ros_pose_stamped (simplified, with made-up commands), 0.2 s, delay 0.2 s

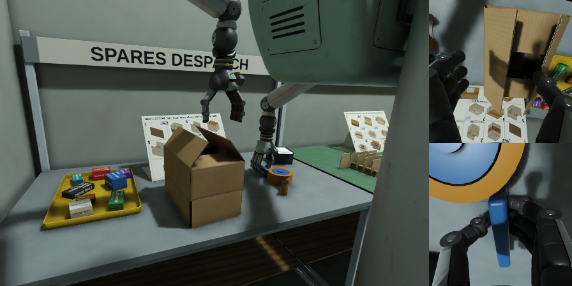R 612 -338 852, 1 1 -100, 9 100 1, 16, tips 0 -18 145, 23 15 147, 0 15 146, -23 16 147. L 456 -9 1139, 0 0 -100, -2 100 0, 95, tips 0 57 145, 23 -56 147, 0 -56 147, -23 -56 147. Base. Camera -194 367 1247, 85 -46 -25, -47 -88 3
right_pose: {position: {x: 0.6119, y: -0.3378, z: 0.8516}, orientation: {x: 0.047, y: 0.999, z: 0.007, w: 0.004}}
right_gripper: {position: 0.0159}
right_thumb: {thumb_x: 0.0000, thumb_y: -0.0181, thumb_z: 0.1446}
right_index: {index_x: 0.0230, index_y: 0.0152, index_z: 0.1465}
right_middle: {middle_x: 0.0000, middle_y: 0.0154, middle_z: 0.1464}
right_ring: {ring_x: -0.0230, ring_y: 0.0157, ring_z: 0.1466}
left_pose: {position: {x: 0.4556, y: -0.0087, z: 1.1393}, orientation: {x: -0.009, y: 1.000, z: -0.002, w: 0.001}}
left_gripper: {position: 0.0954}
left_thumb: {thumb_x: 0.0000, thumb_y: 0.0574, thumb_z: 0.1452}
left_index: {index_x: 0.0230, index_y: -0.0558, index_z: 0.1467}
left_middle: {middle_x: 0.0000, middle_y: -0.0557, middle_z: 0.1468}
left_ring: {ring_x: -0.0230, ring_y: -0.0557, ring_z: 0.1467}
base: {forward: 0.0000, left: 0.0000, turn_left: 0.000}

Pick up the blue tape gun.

right_pose: {position: {x: 0.5992, y: -0.3385, z: 0.8946}, orientation: {x: 0.046, y: 0.993, z: -0.002, w: 0.110}}
right_gripper: {position: 0.0009}
right_thumb: {thumb_x: 0.0000, thumb_y: 0.0108, thumb_z: 0.1296}
right_index: {index_x: 0.0230, index_y: -0.0005, index_z: 0.1405}
right_middle: {middle_x: 0.0000, middle_y: -0.0004, middle_z: 0.1404}
right_ring: {ring_x: -0.0230, ring_y: -0.0002, ring_z: 0.1407}
left_pose: {position: {x: 0.4550, y: -0.0092, z: 1.1395}, orientation: {x: -0.009, y: 1.000, z: -0.002, w: 0.001}}
left_gripper: {position: 0.0961}
left_thumb: {thumb_x: 0.0000, thumb_y: 0.0570, thumb_z: 0.1450}
left_index: {index_x: 0.0230, index_y: -0.0554, index_z: 0.1467}
left_middle: {middle_x: 0.0000, middle_y: -0.0553, middle_z: 0.1467}
left_ring: {ring_x: -0.0230, ring_y: -0.0557, ring_z: 0.1465}
base: {forward: 0.0002, left: 0.0000, turn_left: 0.000}
